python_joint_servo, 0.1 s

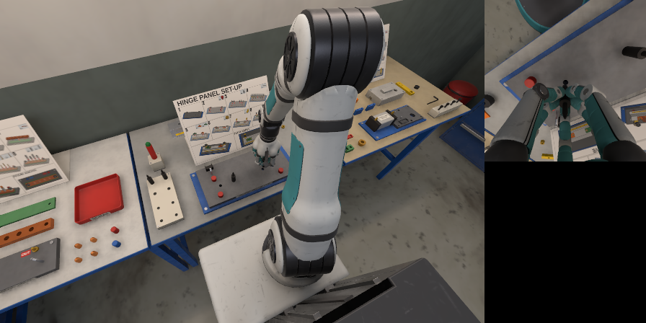R joints 19 20 130 0 31 -26, 435 -128 96, 0 0 -100, 99 12 0, 13, tips 0 -14 146, 13 -4 147, 8 12 146, -9 12 146, -14 -5 146. Torso joints 740. Base. Head -23 55. Camera 8 158 825, 52 -23 -82, -40 -92 0
arm.servo_j([0.333, 0.344, 2.263, 0.005, 0.535, -0.455])
arm.gripper.move(0.013)
arm.move_thumb(0.000, -0.014, 0.146)
arm.move_index(0.013, -0.004, 0.147)
arm.move_middle(0.008, 0.012, 0.146)
arm.move_ring(-0.009, 0.012, 0.146)
arm.move_little(-0.014, -0.005, 0.146)
torso.move(0.740)
base.move(0.000, 0.000, 0.000)
head.move(-0.409, 0.968)

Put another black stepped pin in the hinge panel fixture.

arm.servo_j([0.331, 0.349, 2.263, 0.001, 0.529, -0.447])
arm.gripper.move(0.000)
arm.move_thumb(0.000, -0.005, 0.142)
arm.move_index(0.001, 0.000, 0.140)
arm.move_middle(0.001, 0.001, 0.140)
arm.move_ring(-0.001, 0.002, 0.140)
arm.move_little(-0.003, -0.002, 0.140)
base.move(0.000, 0.000, 0.001)
